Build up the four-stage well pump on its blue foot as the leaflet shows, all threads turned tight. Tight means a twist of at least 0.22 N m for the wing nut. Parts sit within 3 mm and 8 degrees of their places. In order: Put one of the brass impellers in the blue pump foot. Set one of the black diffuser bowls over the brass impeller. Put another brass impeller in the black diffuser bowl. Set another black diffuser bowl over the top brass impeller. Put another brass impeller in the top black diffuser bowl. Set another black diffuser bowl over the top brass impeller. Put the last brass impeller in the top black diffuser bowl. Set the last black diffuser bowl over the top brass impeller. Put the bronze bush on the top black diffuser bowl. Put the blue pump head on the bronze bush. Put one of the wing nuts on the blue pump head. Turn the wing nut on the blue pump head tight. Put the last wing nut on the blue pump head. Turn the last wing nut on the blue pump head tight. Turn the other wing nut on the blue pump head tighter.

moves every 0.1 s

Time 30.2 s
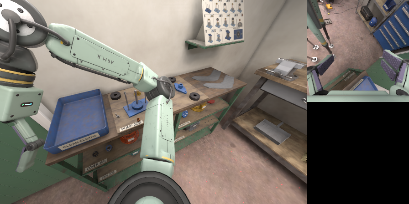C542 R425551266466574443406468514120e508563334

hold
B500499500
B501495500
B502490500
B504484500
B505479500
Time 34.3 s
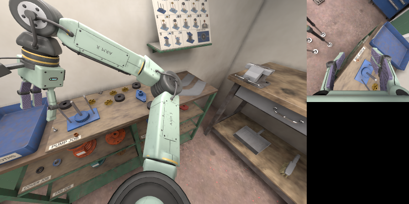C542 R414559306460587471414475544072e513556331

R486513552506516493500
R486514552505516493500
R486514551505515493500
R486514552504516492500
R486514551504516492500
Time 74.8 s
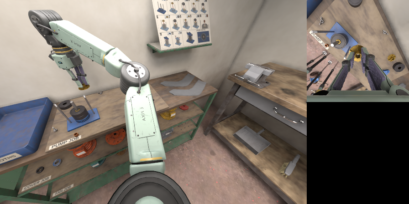C542 R408570361499600501521499598018e484547328

R482474457499508500500
R482485458500509500500
R485500462500510500500
R490514474499508500500
R495522488499505500500
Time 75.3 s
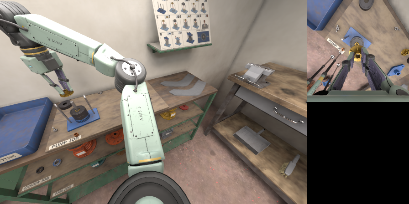C542 R400568343500600501535499594018e481544326

R498518497499503500500
R500510500
R500502500
hold
hold
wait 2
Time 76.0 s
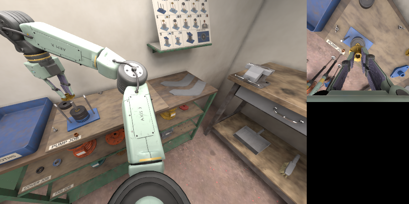C542 R400572343500600500537500593018e482546327

R499508500500499500500
R498517500501499500500
R499520500
R500517500
R500518500
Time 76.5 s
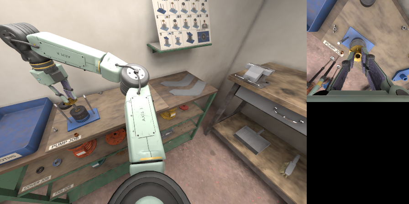C542 R400579343500600501536499593018e483549329

R500522500
R499533501e508508504
R499542502e509509504
R499540501
R499533501
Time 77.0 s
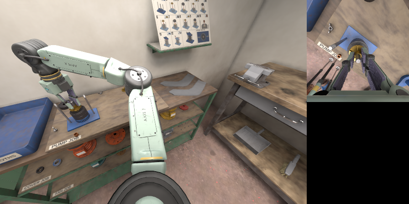C542 R399590343499600502536499593018e486552331

R499523501
hold
R499506501
R499500501
hold
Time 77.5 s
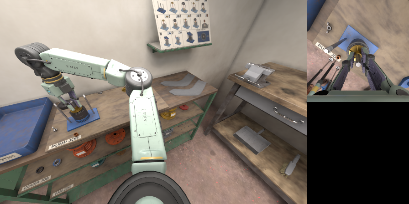C542 R400592342500600501536499593018e487553331

R499499501
hold
hold
R499499501500500500540
R499498501500500500540
R500498501500500500540
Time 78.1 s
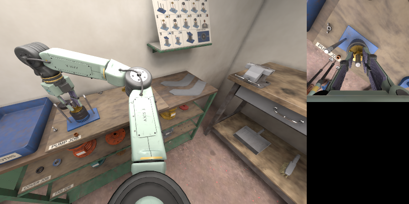C542 R400592343500600501536499593029e486553331

R500496500500500500540
R500483500500500500540
R500467499500500501540
R500455499501500503533
R501453501502501504500
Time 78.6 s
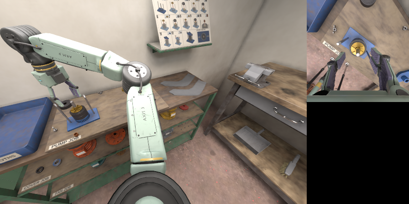C542 R400577343497600502536499593073e486547328

R506464509503503507500
R514478519504504509500
R525494531504504511500
R532503540505505513500
R535510544506505513500
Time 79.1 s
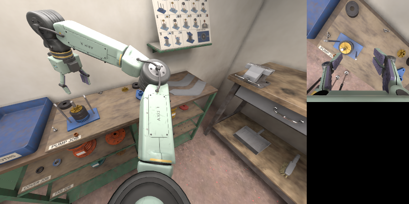C542 R411571356479597510543499590084e501545329

R535512543506505512500
R534513542505504511500
R535513543505504511500
R536513544506504511500
R535513542507505511500
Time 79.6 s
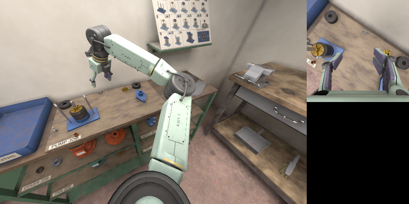C542 R429577379461590522550500587084e525557329

R535513542507505510500e534530495
R534513542506504510500
R534514543506504511500
R535515543507505511500
R534515542508505510500
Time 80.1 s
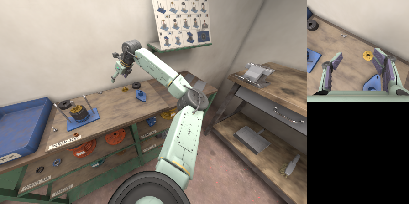C542 R447584401448578536557500582084e540573326

R534517542508505510500
R533520541508505511500
R532523539508505511500
R531527537509505511500
R527531533509505511500
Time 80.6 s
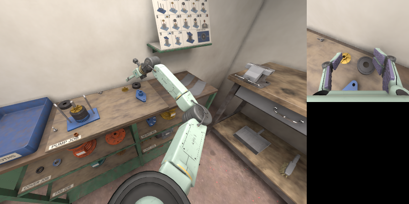C542 R463596421438560551563500577084e548590321

R518531523507504508500
R509527511505503505500
R503516504503502503500
hold
hold
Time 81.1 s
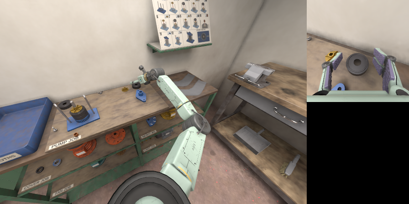C542 R467605426436552556566500575084e550602317

hold
hold
R499510499
R499518499
R499520499
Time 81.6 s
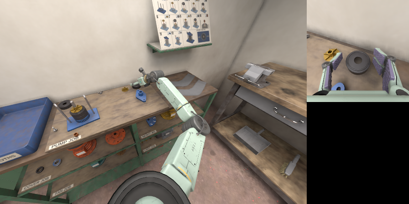C542 R467610426436552556566500575084e550604317

R500514500
R500508500
hold
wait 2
R500500500500500500477
hold
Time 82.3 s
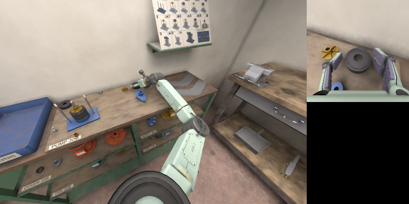C542 R467613426436552556566500575083e550606316

hold
hold
hold
hold
hold
